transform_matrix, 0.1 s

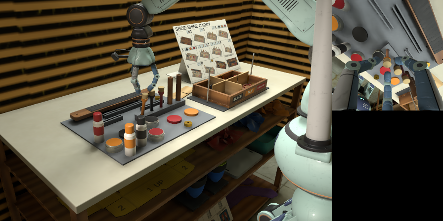R 497 252 138, -1 0 -100, 38 -92 0, 38, tips 0 -27 146, 23 14 147, -24 14 147. Base. Camera -285 911 527, 64 -64 -43, -70 -71 2
matrix: 0.924 0.383 -0.005 0.497 0.383 -0.924 0.001 0.252 -0.004 -0.003 -1.000 0.138; gripper: 0.038; thumb: 0.000 -0.027 0.146; index: 0.023 0.014 0.147; middle: -0.024 0.014 0.147
base: 0.000 0.000 0.000

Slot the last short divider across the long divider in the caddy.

matrix: 0.924 0.383 -0.005 0.497 0.383 -0.924 0.001 0.251 -0.004 -0.003 -1.000 0.135; index: 0.023 0.013 0.147; middle: -0.023 0.013 0.147
